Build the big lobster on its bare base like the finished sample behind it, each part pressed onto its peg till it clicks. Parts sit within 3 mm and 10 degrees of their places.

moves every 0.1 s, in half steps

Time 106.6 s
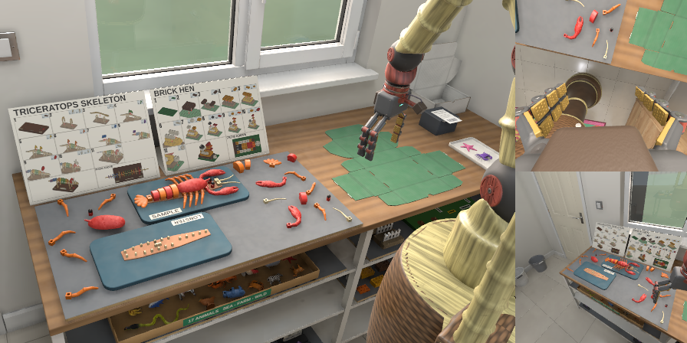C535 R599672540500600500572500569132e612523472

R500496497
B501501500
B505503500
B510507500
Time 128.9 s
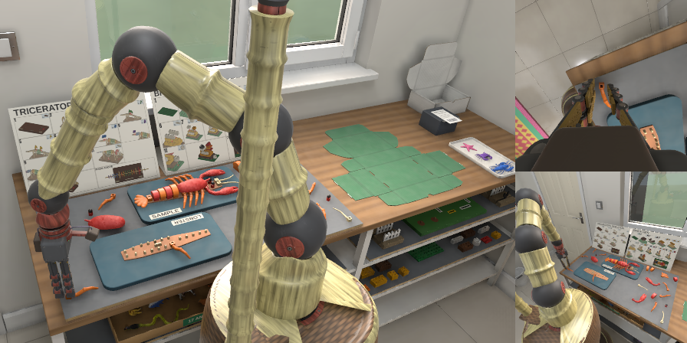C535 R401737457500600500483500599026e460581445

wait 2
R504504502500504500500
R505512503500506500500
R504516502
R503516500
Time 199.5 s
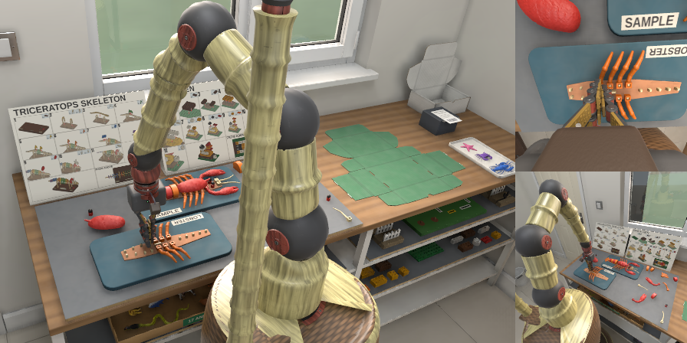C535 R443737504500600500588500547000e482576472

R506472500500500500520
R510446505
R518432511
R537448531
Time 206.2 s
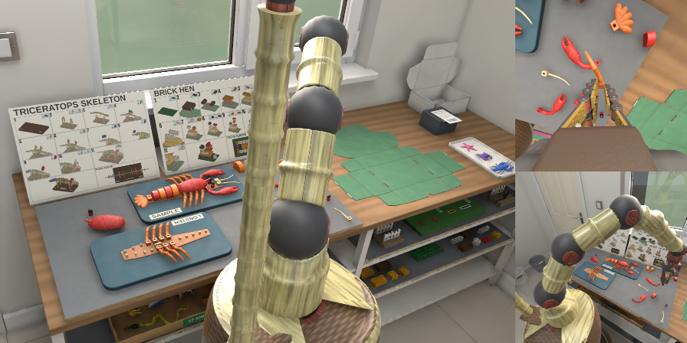C535 R553724596500600501554499584012e543590515

R415488420498450501500
R411496416498446501500
R410496414498444501500
R411496413498442501500
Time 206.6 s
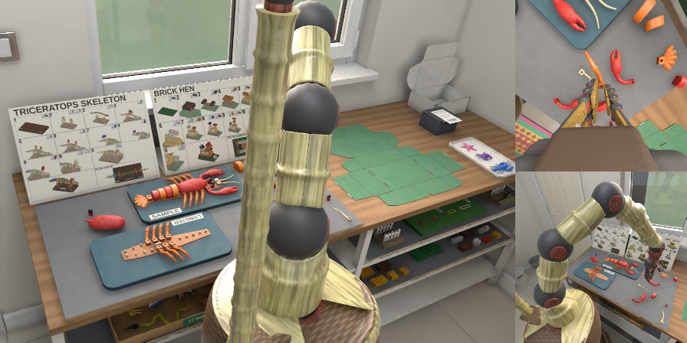C535 R533723578500600500516500599012e534580505

R411498413498442501500
R410496414498442501500
R410498414498440501500
R410496417498438501500
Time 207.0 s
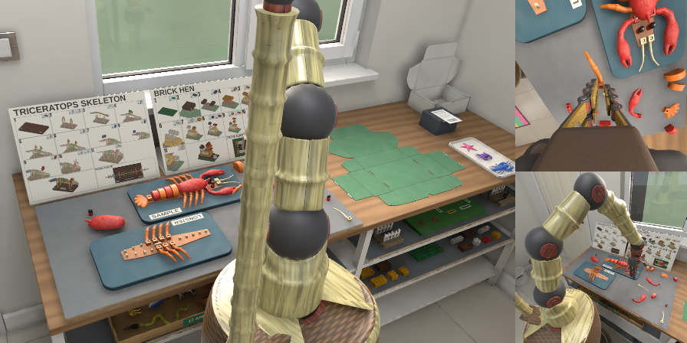C535 R513723560500600500472500596012e524573495

R410498414498438501500
R411496416500436500500
R410496414498434501500
R408496415498434501500
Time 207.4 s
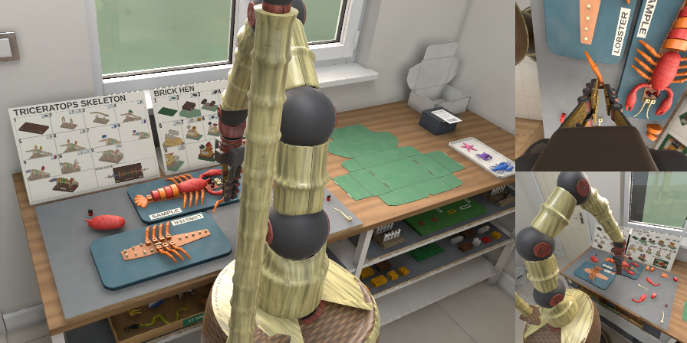C535 R493723543501600500430501572012e514569486

R408498415498432501500
R408498415498430501500
R410496414497430503500
R410496414497430503500
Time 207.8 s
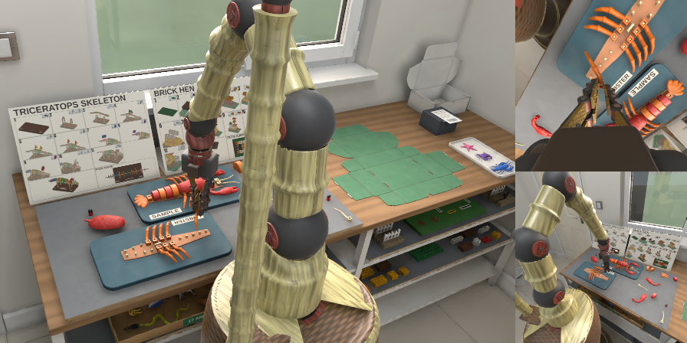C535 R474723524501600500404501527012e505567476

R410498417498430504500
R410498417500428503500
R412498417498428501500
R419496425497436503500
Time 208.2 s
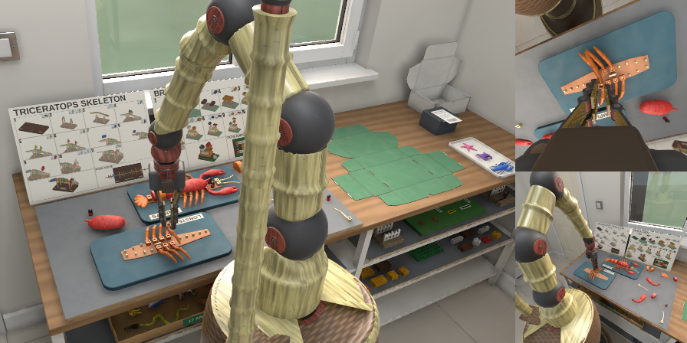C535 R454723507501600501403502474012e496566467

R432496437497446503500
R458498460497464503500
R479506481498482501500
R493526495498494501500
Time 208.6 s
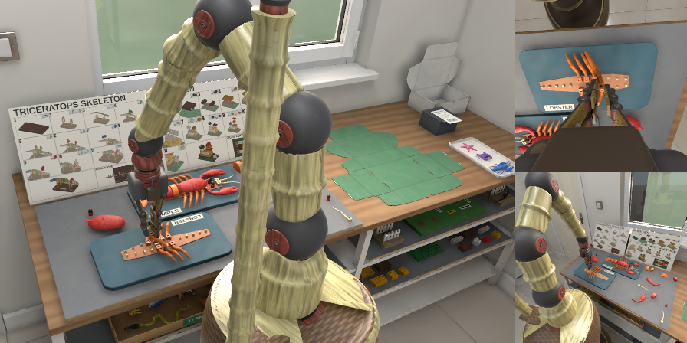C535 R445724499501600500412501453012e491567464

R497544500
R501542502
R503528500
R504512499
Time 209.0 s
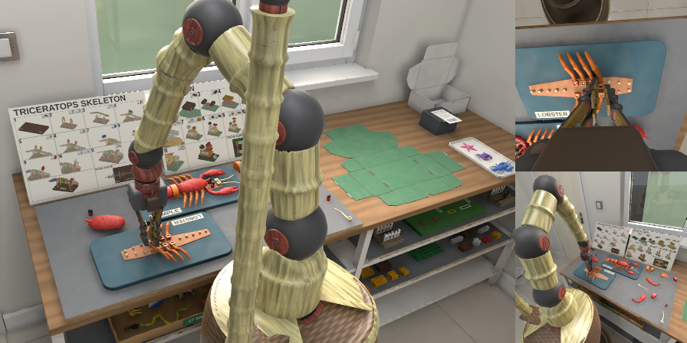C535 R445733500501600500412500453012e486572468

hold
hold
hold
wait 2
R501498502
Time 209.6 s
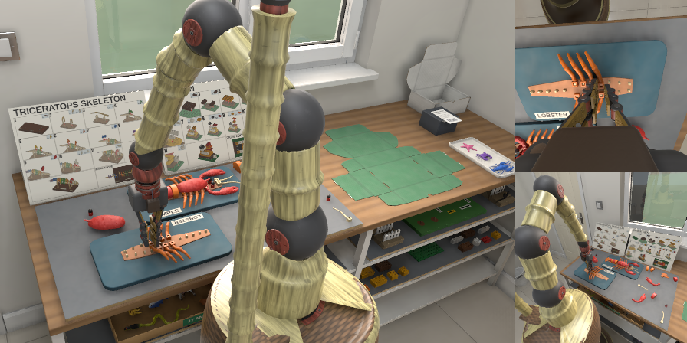C535 R445733499500600500412500453012e485572468

R503498503
hold
hold
hold
R503502500
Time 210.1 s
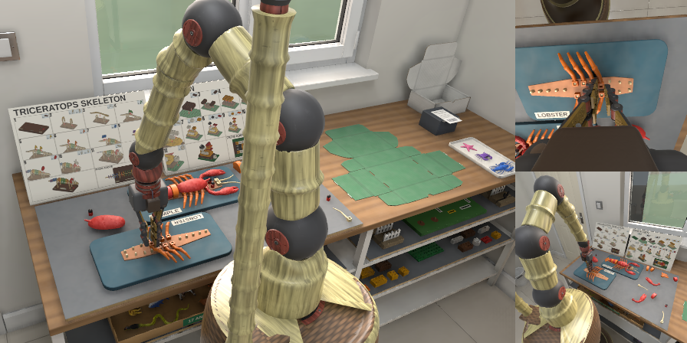C535 R445733500500600500412500453012e485572468

R503508500
R503510500
R503506500
R503504500
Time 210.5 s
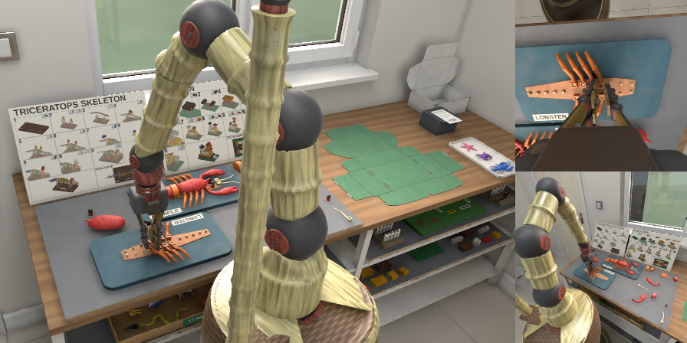C535 R446736500501600500412500453012e484574469

R503504500
hold
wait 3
R503498500500500500510
R503498500500500500507
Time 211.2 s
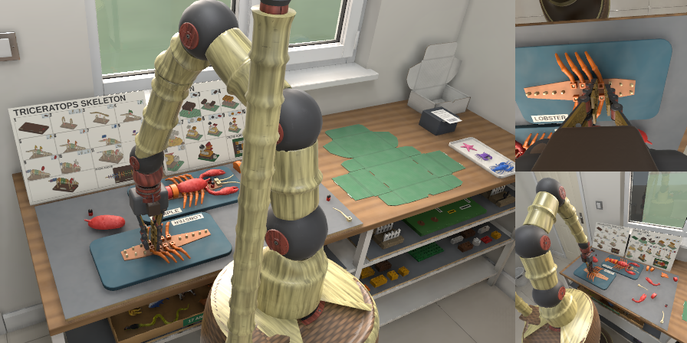C535 R445736500500600500412500453012e484574469

hold
hold
hold
hold
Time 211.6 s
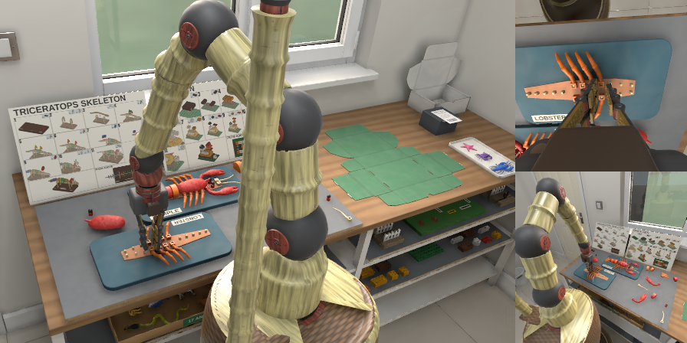C535 R445736500500600500412500453018e484574469

R503494500
R503488500
R503486500501500502481
hold
